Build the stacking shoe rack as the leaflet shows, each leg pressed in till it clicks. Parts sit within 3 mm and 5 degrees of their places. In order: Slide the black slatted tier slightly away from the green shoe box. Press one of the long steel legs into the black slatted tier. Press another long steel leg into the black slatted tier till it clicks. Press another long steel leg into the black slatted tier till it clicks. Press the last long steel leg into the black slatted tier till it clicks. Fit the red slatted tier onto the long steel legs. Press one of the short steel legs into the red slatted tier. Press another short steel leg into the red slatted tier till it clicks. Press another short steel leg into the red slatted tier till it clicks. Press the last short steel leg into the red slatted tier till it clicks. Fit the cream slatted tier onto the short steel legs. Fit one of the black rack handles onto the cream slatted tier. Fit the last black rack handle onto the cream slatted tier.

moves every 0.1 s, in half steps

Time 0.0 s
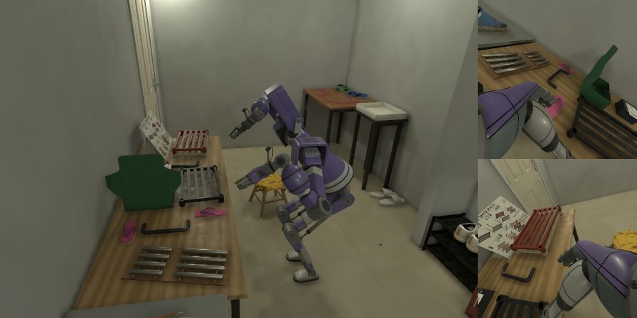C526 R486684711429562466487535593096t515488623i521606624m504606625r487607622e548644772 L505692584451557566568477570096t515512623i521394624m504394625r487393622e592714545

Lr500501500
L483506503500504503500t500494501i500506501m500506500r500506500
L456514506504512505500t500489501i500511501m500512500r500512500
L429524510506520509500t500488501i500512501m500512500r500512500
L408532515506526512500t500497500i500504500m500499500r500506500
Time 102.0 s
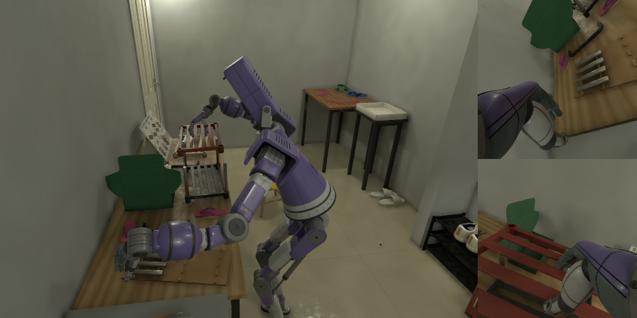C526 R440664662505596471401500485060t514510624i521585625m505585625r487586621e530645679 L404697432469594484546500411030t515476624i521431625m504430625r487430622e492663446

R525518449500494500500
R517522463
R510524480500498500500
R504514495
hold
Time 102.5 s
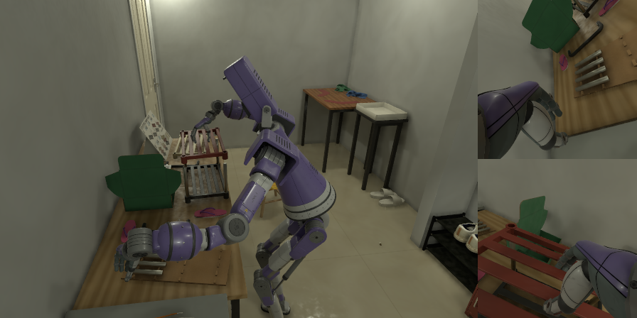C526 R444670654506596472402500482060t514510624i521585625m505585625r487586621e536643680 L404697432469594484546500411030t515476624i521431625m504430625r487430622e492663446

hold
R500506500499500502500
R497514500
R499516502499498502500
R499516502
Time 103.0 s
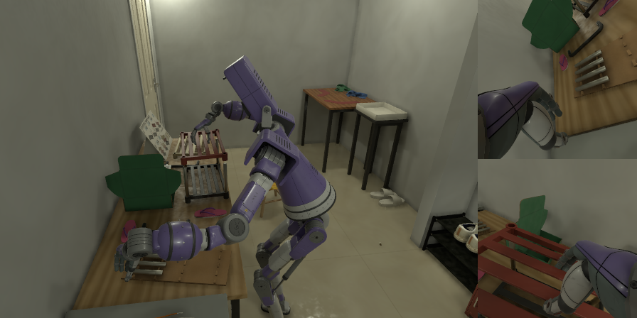C526 R443672655505595471402499481060t514510624i521585625m505585625r487586621e536643680 L404697432469594484546500411030t515476624i521431625m504430625r487430622e492663446

R500516500
R498516499
hold
hold
R502498501
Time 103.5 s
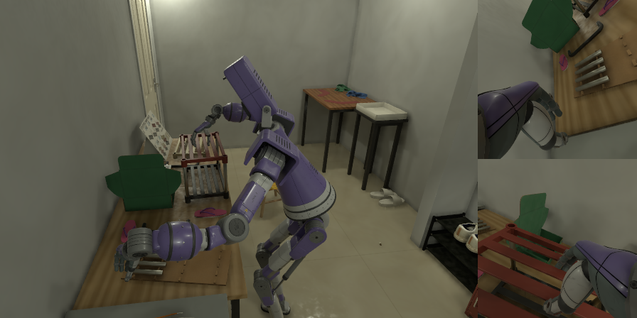C526 R443675654505595471402499481060t514510624i521585625m505585625r487586621e537644680 L404697432469594484546500411030t515476624i521431625m504430625r487430622e492663446

hold
hold
R500498500
R500502500
R500508500
R500510500
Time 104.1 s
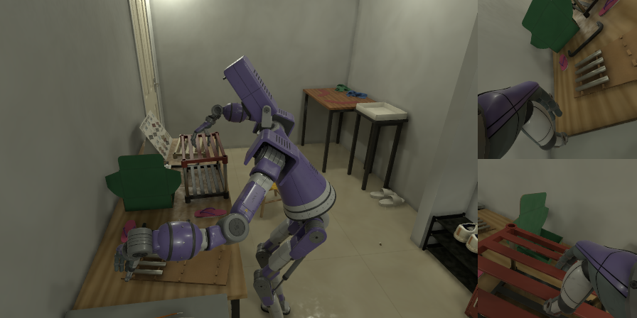C526 R443676655505595471402499481060t514510624i521585625m505585625r487586621e537644680 L404697432469594484546500411030t515476624i521431625m504430625r487430622e492663446

R500510500
R500508500
R500508500
R500510500
R500510500
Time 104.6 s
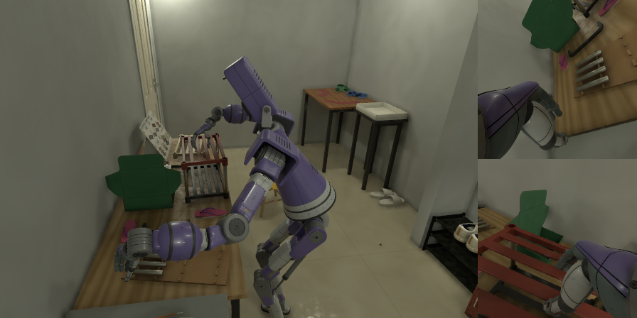C526 R443679655505595471402499481060t515510624i521585625m505585625r487585621e537644680 L404697432469594484546500411030t515476624i521431625m504430625r487430622e492663446

R500510500
R500508500
hold
hold
R503502500t501525497i500486499m500492499r500496500 L514488522501502506500
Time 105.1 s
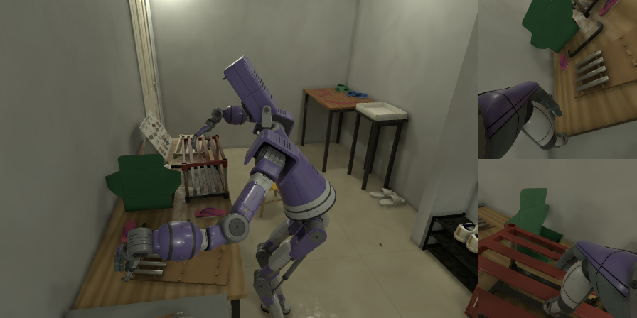C526 R443681655505595471402499481060t515510624i521585625m505585625r487585621e537645680 L404697432469594484546500411030t515476624i521431625m504430625r487430622e492663446

R504500501t500508500i500495500m500497500r500499500 L528474547500504510500
Rt500499500i500501500m500501500r500501500 L541462569499504514500
Rt500499500i500501500r500501500 L546458583501506516500
Rt500499500i500502500m500502500r500502500 L547464596502510514500
Rt500498500i500502500m500503500r500502500 L539476600504512508500
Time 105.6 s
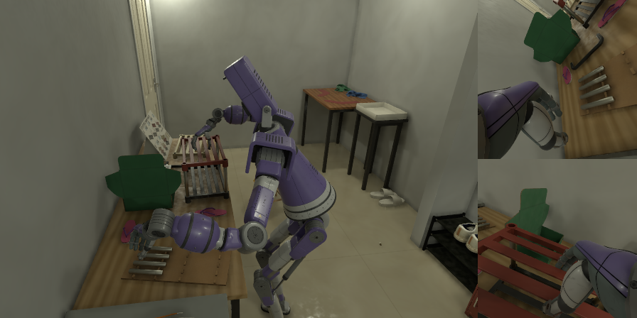C526 R443681655504595471402499481065t515508625i521588625m505587625r487587621e538644680 L413688451458590486541505409030t515476624i521431625m504430625r487430622e508671443

R500494500t500494500i500504500m500505500r500505500 L519504603504518495500
R500488500t500495500i500504500m500506500 L497532599502524484500
R498480499t500498500i500502500m499503500r501501500 L481552595502528477500e440506525
R500472500i500499500m499499500 L476562591502528474500e426512540
R500454500i500498500m499497500 L476562588500528473500e422514550
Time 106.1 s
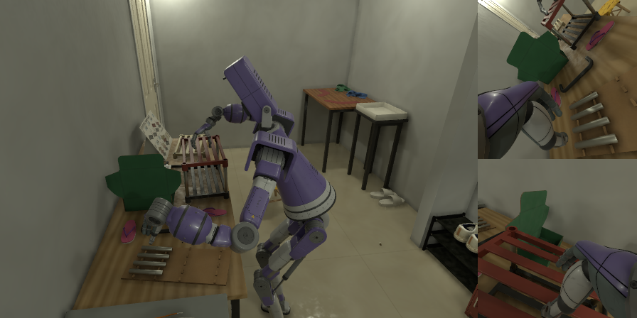C526 R443677655505596471402499481074t515503625i521591625m504592625r488591621e538643680 L413697477469595495522502403030t515476624i521431625m504430625r487430622e499674448

R499434502i500498500m500497500r500499500 L476564588501528471500
R500412500 L475564586501528471500
R500396500 L474564587500526473500
R500408500 L476568584499524474500
R500430500 L479574574499522477500
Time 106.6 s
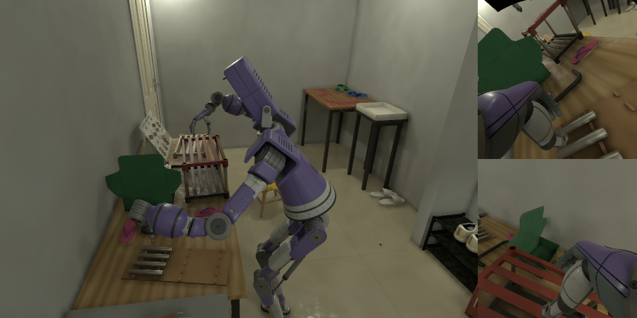C526 R444655655505596471402499481071t515504625i521590625m504590625r488590621e531643680 L408714500494600500498500400030t515476624i521431625m504430625r487430622e477676467

R500460500 L487570545501514486500
L495560516499506494500
L500538500
hold
hold
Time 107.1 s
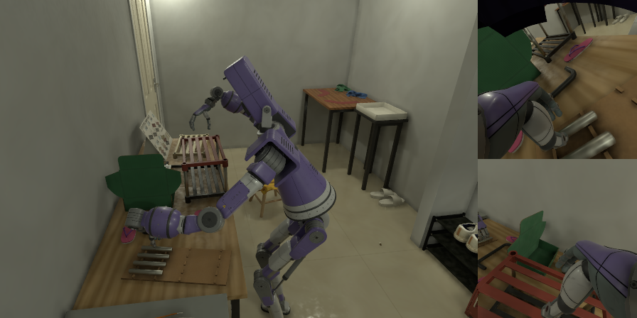C526 R444650655505595471402499481071t515504625i521590625m504590625r488590621e528643679 L406727506501600500491500400030t515476624i521431625m504430625r487430622e472677475

L500500500
L500502500
L500514500
L500526500
L500536500
L500538500
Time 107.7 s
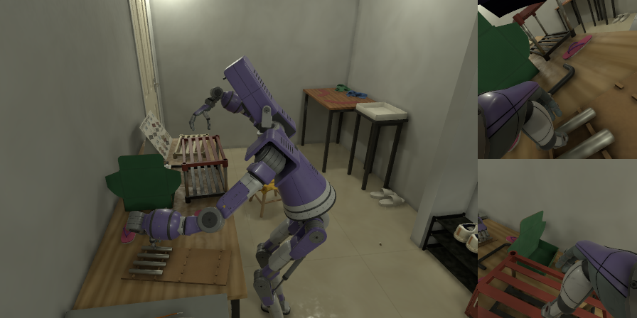C526 R444650655505595471402499481071t515504625i521590625m504590625r488590621e528643679 L406731506500600500491500400030t515476624i521431625m504430625r487430622e472677477

L500534500
L500522500
L498512499
hold
hold
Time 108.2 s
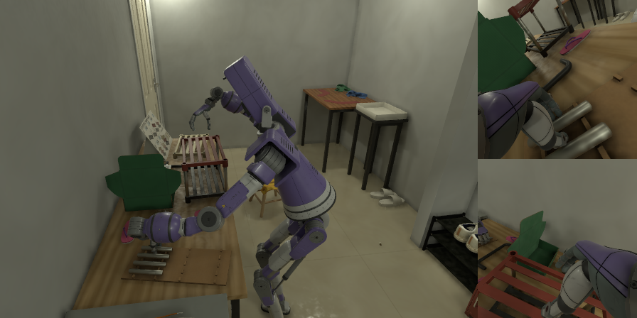C526 R444650655505595471402499481071t515504625i521590625m504590625r488590621e528643679 L406737506500600500491500400030t515476624i521431625m504430625r487430622e471678479

hold
Lt500496500i500505500m500504500r500505500
hold
Lt500496500i500505500m500504500r500505500
Lt500496500i500505500m500504500r500505500
Lt500496500i500505500m500504500r500505500
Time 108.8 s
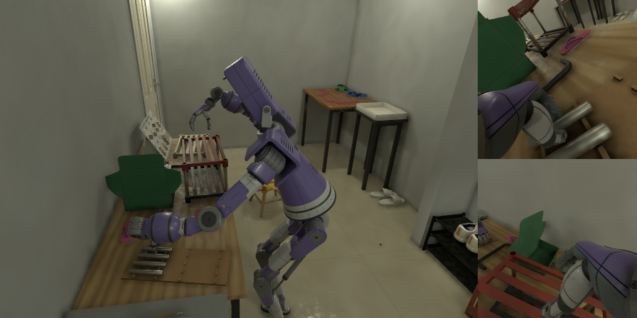C526 R444650655505595471402499481071t515504625i521590625m504590625r488590621e528643679 L406737506500600500491500400019t515471624i521438626m504436625r487437622e471678478

Lt500496500i500506500m500504500r500505500
Lt500501500i500500499m500504500
Li500500499m500504500r500500499
Lm500502500
Lt501487497i499508498m500501499r500502499
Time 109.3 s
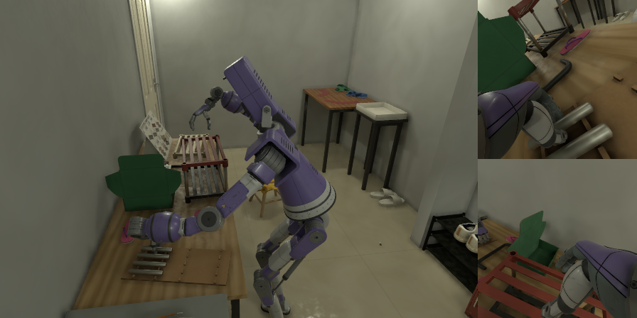C526 R444650655505595471402499481071t515504625i521590625m504590625r488590621e528643680 L406737506500600500491500400018t515472624i521439625m504440625r487439621e471678478

Lt502477493i499513496m500504498
Lt503471490i499516495m501507497
Lr501503499
Lt503474490i499516494r501504499
Li499517494m500507497
hold
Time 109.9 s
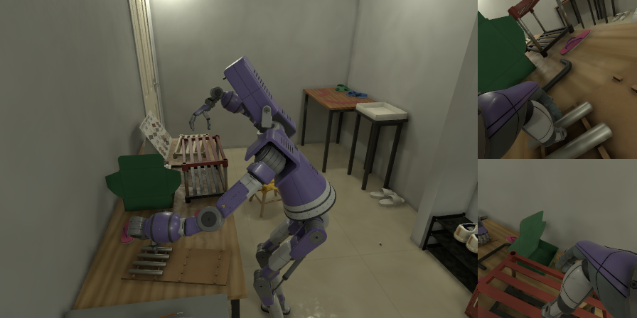C526 R444650655505595471402499481071t515504625i521590625m504590625r488590621e528643679 L406737506500600500491500400014t515469624i521440626m504439625r488440622e471678478

hold
L502472504502500501500
L503442510504502505500
L509424529505508516500
L517422552511516525500
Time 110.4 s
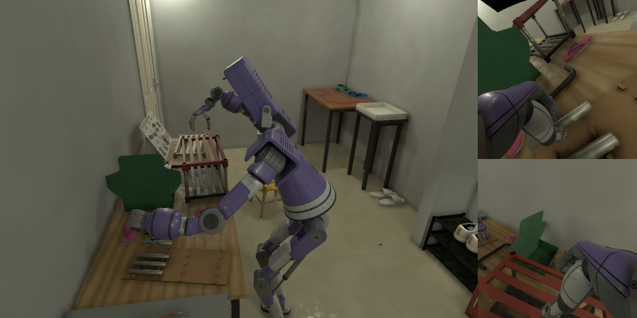C526 R443650655505595471402499481071t515504625i521590625m504590625r488590621e528643679 L407727508495600502488501401014t516469624i521440626m504440625r488441621e474679475

R500500500 L521424562515518531500
L522424565517518532500
L522428565515518531500
L521428567514520532500
L521426570515520533500
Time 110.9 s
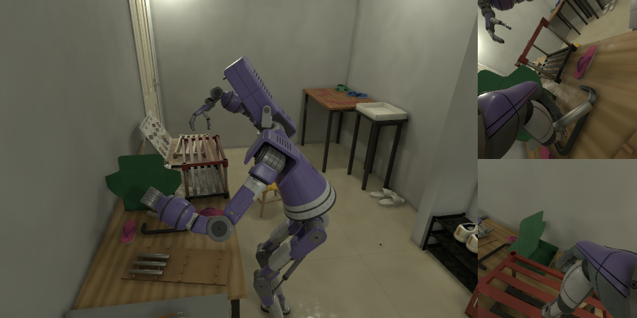C526 R443650655505595471402499481071t515504625i521590625m504590625r488590621e528643679 L411708524471594516473507404014t516469624i521440626m504440625r488441621e481683471

L518424567518516533500
L517422569519514531500t501475490i499518493r500504499
L517420572519514531500
L516420573521512532500
L515420575521510532500
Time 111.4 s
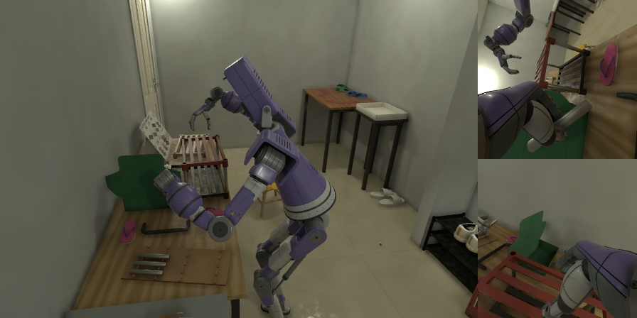C526 R443650655505595471402499481071t515504625i521590625m504590625r488590621e528643679 L415685546446576537456512411014t516469624i520440626m504440625r487441621e481686475

L515420575521510532500
L515420575522510531500
L517420576522510531500
L515424578521510532500
L516438581520510534500t500475490
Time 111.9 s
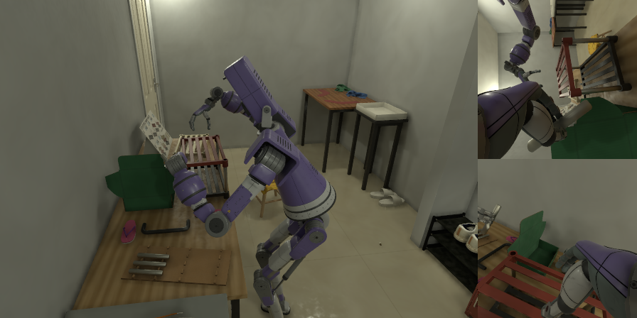C526 R443650655505596471402499481071t515504625i521590625m504590625r488590621e528643679 L418663567432548554444513418014t516469624i520440626m504440625r487441621e477688486

L518456585520510534500
L523478591519508536500
L524494596516508536500
L523506598516508536500e516520543
L522510595514508535500e508510526
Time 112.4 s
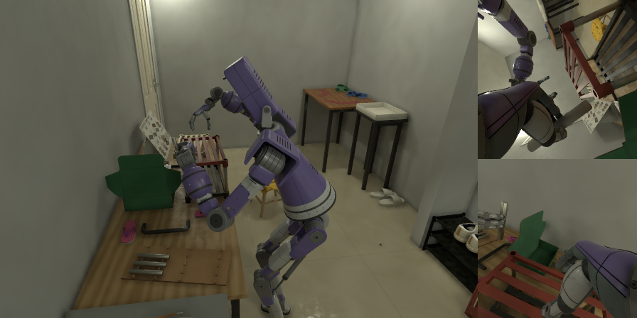C526 R444650655505596471402499481071t515504625i521590625m504590625r488590621e528643679 L423656591426516565435506424014t515469624i520440626m504440625r487441622e479693499

L519516576512506528500e503502510
L512520551508504520500e504504505
L507516525505502511500t499475491i500518492
L503506507
hold
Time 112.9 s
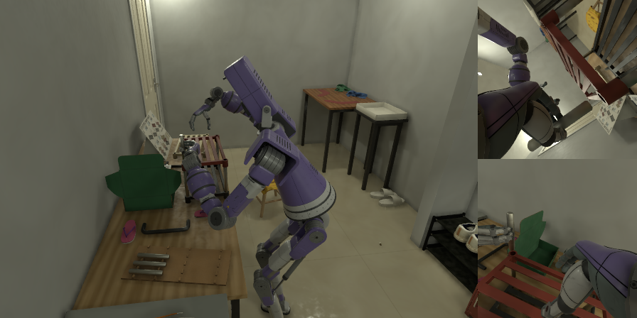C526 R443650655505595471402499481071t515504625i521590625m504590625r488590621e528643679 L427659603427500568432500427014t515470624i520441625m504440625r487441622e480694502

hold
hold
Li500516494m500505498
L500506500
L500514503499500502500
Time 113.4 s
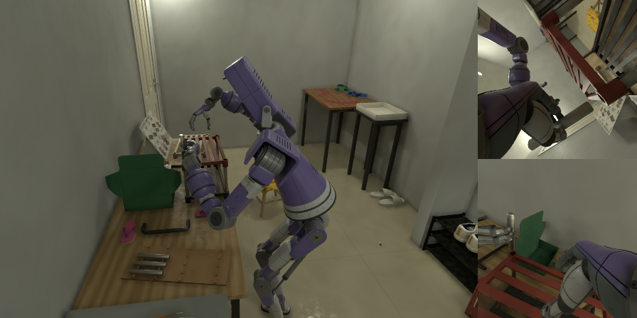C526 R443650655505595471402499481071t515504625i521590625m504590625r488590621e528643679 L426659603427500568432500427014t514470625i522441625m504440625r487441622e480694501

L499520504500500503500
L499522504
L500520503
L499518502
L500518500
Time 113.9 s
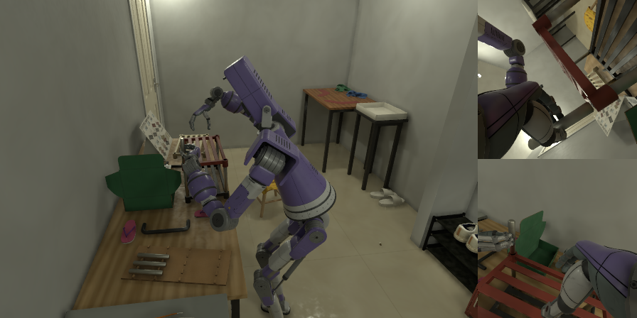C526 R443650655505595471402499481071t515504625i521590625m504590625r488590621e528643679 L426664604427499568432499427014t514470625i522442625m504440625r487441622e482695501

L500518500
L500514500t501473490i498515494r501505498
L500508500
L500502500
hold
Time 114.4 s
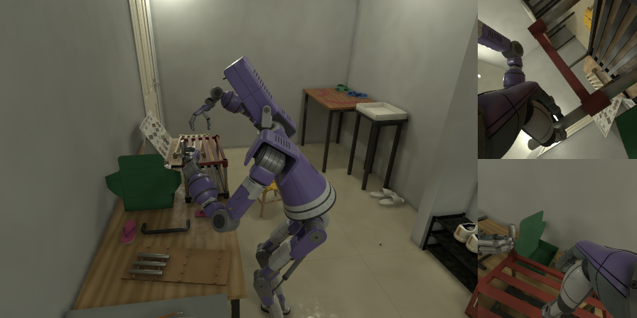C526 R443650655505595471402499481071t515504625i521590625m504590625r488590621e528643679 L426667604427499568432499427014t514470625i522441625m504440625r488441622e483696500

hold
hold
Lt503467486i498519492m501507497r500505498
L500504500t506452472i498529485m501512494r500508497
L500510500t509446463i498533480m501515492r501509496
L500516500t509445463i499536479m501517492
